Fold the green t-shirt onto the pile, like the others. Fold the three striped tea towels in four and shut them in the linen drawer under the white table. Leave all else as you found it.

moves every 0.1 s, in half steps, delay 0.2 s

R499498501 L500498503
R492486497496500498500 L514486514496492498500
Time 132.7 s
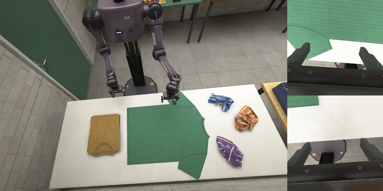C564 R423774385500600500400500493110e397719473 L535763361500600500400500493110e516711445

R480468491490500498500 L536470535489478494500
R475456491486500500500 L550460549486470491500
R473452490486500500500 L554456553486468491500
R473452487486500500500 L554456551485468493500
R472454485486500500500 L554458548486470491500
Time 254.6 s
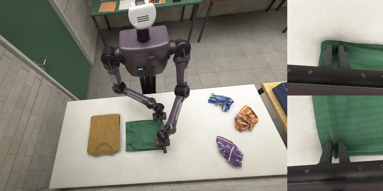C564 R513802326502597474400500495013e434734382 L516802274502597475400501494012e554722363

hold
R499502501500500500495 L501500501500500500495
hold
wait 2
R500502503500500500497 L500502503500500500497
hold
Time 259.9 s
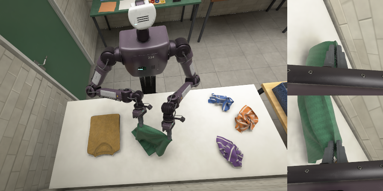C564 R479736303504570428457437436006e392713367 L526736280504570428456437436003e577726387

R500498503
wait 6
R500488503e503494503 L500488503e506486494
R500472503e503476503 L500472503e506470494
R500458503e504466502 L503458503e496464498
R500450503e508470506 L498450504e489464500
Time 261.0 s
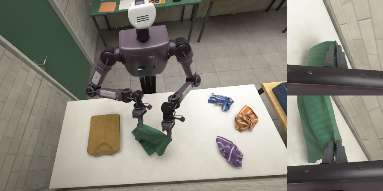C564 R479734302505570428456437436006e392713367 L526734280505569428456437436003e578725386

R500450503e508468506 L498450504e492462497
R500456503e503462500 L500456503e497460497
R500466503e499458496 L501464501e500460497
R500480503e494460494 L501478501e503466500
Le500484500
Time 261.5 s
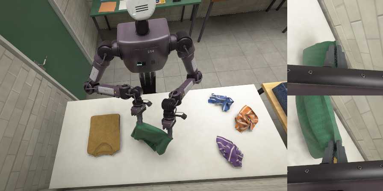C564 R479722303505570429456437436006e393703368 L526722280504570428456437436003e578714386

L500498503499498501500
hold
hold
L500498503500500500500
R500496500 L500496503
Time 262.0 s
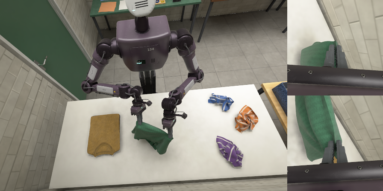C564 R479720302504570429457437436006e392697367 L526720280505569428457437436003e579710386

R495482486496494507500 L501482501496494507500
R489468469493486515500 L500466500494488514500
R488460459493484518500 L500458500494484517500
R487458457493484518500 L500458500493484518500
R485458459493484518500 L501458501491484517500
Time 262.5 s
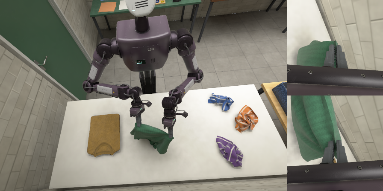C564 R478715297504568427466432435006e393699369 L526715280504568427465432435003e578710386

R487458460491484517500 L501458501491484517500
R490458457491486517500 L502460496493486515500
R491460456493488515500 L497460491493488515500
R492460455491490514500 L495462489493488515500
R494462456491490514500 L496462487494488514500
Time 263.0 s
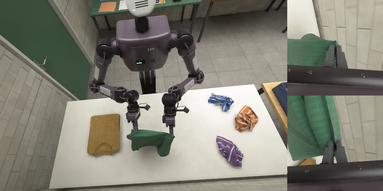C564 R474704285505564423487424436006e402706371 L526704279504563423486424437003e578709382

R492460457493490515500 L496462487493490513500
R492462460493490513500 L496462490493490513500
R496474476494492508500 L497474497494494508500
R499490496
hold
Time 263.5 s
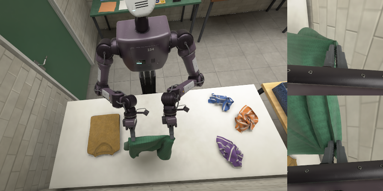C564 R472694272505559419502419441006e410707366 L525694275505559419502419441003e577707376

hold
hold
hold
hold
R499498501 L501498501
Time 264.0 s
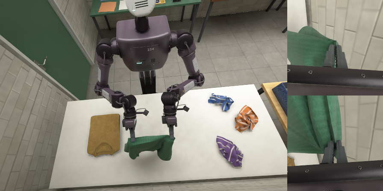C564 R472694272505559419503419442006e410707365 L525694275504558419503419442003e577706375

R499498501
hold
hold
hold
hold
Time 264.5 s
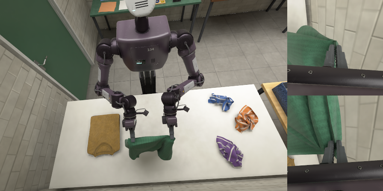C564 R472694272505559419503419441006e410707365 L525694275504559419503419441003e577707376

hold
hold
hold
hold
hold
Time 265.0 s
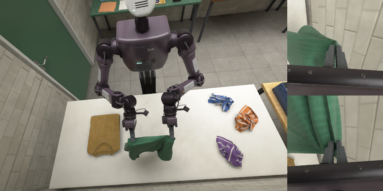C564 R472694272505559419503419441006e410707365 L525694275504559419503419441003e577707376

hold
hold
hold
hold
hold
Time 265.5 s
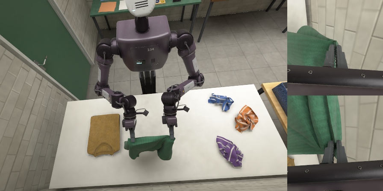C564 R472694272505559419503419441006e410707365 L525694275504559419503419442003e577707376

hold
hold
hold
hold
hold
hold
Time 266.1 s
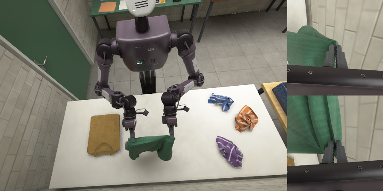C564 R472694272505559419503419441006e410707365 L525694275504559419503419442003e577707376

hold
hold
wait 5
R500492483 L502492484499498501500
R502484465499500501500 L502486465
R501482458497502500500 L502486456
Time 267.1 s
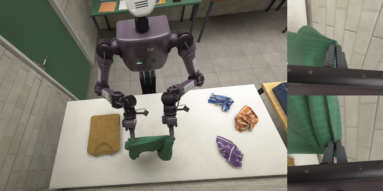C564 R472694271505559419503419441006e410707365 L525694274505558419503419442003e577707376

R501486460 L502486462499500501500
R499490479499500501500 L500490480
hold
hold
hold
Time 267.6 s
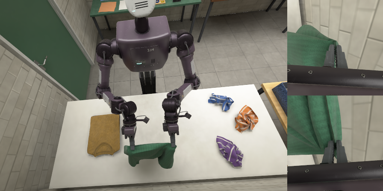C564 R472691261504558419503419442006e414705359 L525691265504558419504419442003e569707371

hold
hold
R499500499 L501500499
hold
R500498503
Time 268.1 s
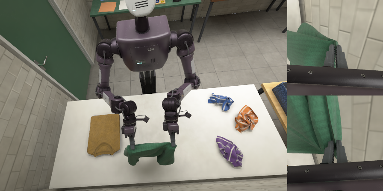C564 R473691262504558418503418442006e414705359 L525691265504558419504419442003e569707371

hold
hold
hold
B500499500
B500495500
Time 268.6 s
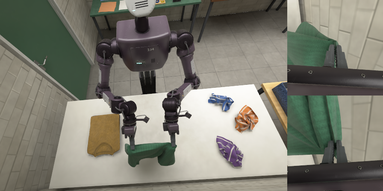C564 R473691262504558418503418442006e414705359 L525691265504558419504418442003e569707371

B500488500
B500480500
B499472500
B499465500
R491498503 B499458500
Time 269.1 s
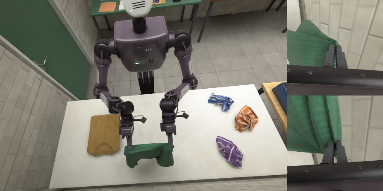C564 R467691261504558418504418442006e409705358 L520691265504558419504419442003e564707370

B500453500
B499449500
L499498501 B499445500
B499442500
B499440499
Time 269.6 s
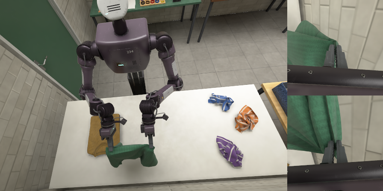C564 R441691260504558419503418442006e385705357 L494691263504558419504419442003e540707369

B499440499
B499439500
B499440500
B499442500
B499446500
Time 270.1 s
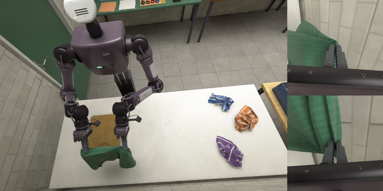C564 R410691258504558418503418442006e352705355 L463691261504558419503418442003e507707367

B499449500
B500454500
B500459500
B499465500
B499472500
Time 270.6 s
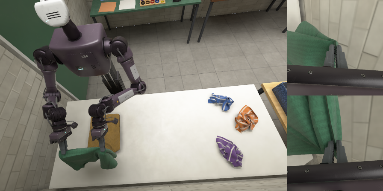C564 R377691257504558418503418442006e322705354 L430691260505558419503418442003e477707366

B500480500
R507496504499500501500 B500487500
hold
hold
hold
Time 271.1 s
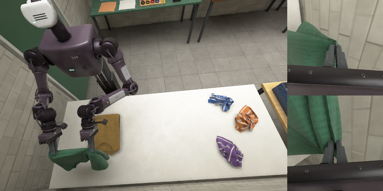C564 R365691256504557418503418443006e308705353 L418691259504558419503418442003e463707365

hold
hold
R494498503
hold
hold
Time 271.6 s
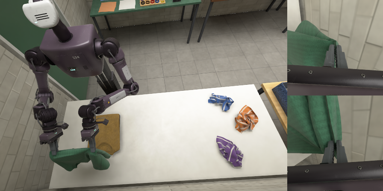C564 R367691256504558418503418443006e308705353 L419691259504558419504419442003e463707365

hold
hold
hold
hold
hold
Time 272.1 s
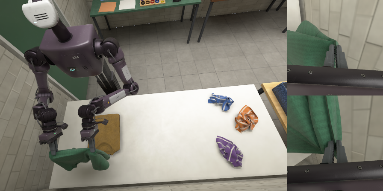C564 R366691256504558418503418443006e307705353 L419691259504558419503419442003e463707365

hold
hold
hold
hold
hold
hold
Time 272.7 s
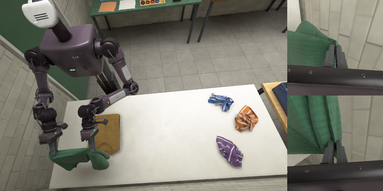C564 R366691256504557418503418443006e307705353 L419691259504558419503419442003e463707365

hold
hold
hold
hold
hold
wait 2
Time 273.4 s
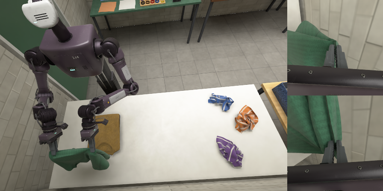C564 R366691256504557418503418443006e307705353 L419691259504558419503419442003e463707365

hold
hold
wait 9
R498516507501500501500 L498516507
R498532510503500500500 L497532508503500500500
R498538510503500500500 L497538508
